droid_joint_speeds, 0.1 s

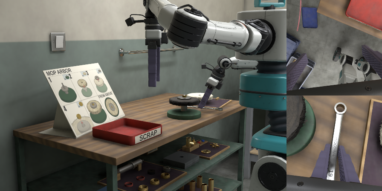R joints 32 63 -43 110 -125 67 26, 503 -323 852, 42 10 -90, 22 -97 0, 19. L joints 121 84 -98 124 -74 107 -108, 320 371 1075, 0 0 -100, 50 -87 0, 128. Torso joints 392. Base. Camera -359 1329 1227, 60 -79 -17, -80 -60 -1

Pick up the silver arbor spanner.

[0.10, 0.09, 0.09, 0.13, 0.14, 0.16, 0.02, 1.00, 0.00, 0.00, 0.00, 0.00, 0.00, 0.00, 0.00, 0.00, 0.000, 0.000, 0.000, 0.00]
